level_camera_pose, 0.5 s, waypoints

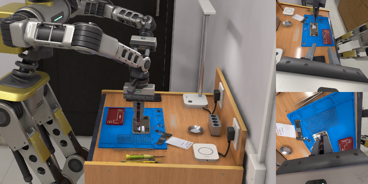R 22 744 1566, 0 100 0, -99 1 12, 11. L 22 641 1889, -19 60 -78, -97 0 24, 40. Base. Camera 825, 1 38 92, 100 -3 0
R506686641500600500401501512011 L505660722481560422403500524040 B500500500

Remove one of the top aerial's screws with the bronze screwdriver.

R506687641500600500430500428000 L506660722481560422403500524040
